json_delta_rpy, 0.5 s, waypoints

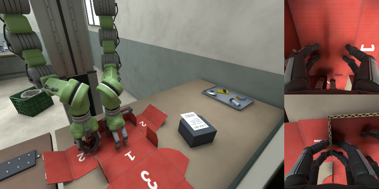R 474 -109 32, 0 0 -100, 2 100 0, 0, tips 18 -6 146, 18 6 146, -18 5 146, -18 -4 146. L 489 1 18, 0 0 -100, 100 -1 0, 68, tips 18 43 147, 18 -41 147, -18 -41 147, -18 40 147. Base. Camera 886 -160 488, -69 53 -50, 61 80 1

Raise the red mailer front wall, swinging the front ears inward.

{"right": {"position": {"x": -2.8, "y": -0.4, "z": -4.0}, "thumb": {"thumb_x": 0.1, "thumb_y": 23.9, "thumb_z": -15.4}, "index": {"index_x": 0.0, "index_y": -35.3, "index_z": -25.2}, "middle": {"middle_x": 0.0, "middle_y": -34.5, "middle_z": -24.4}, "ring": {"ring_x": 0.0, "ring_y": 35.3, "ring_z": -25.4}}, "left": {"position": {"x": -8.0, "y": 6.1, "z": 60.0}, "rotation": {"roll": 0.2, "pitch": -0.6, "yaw": -0.3}, "grip": 0.57, "thumb": {"thumb_x": 0.0, "thumb_y": -0.7, "thumb_z": 0.0}, "index": {"index_x": 0.0, "index_y": -2.4, "index_z": 0.0}, "middle": {"middle_x": 0.0, "middle_y": -2.1, "middle_z": 0.1}, "ring": {"ring_x": 0.0, "ring_y": 1.9, "ring_z": 0.1}}, "base": {"forward": -0.5, "left": 0.3, "turn_left": 0.0}}
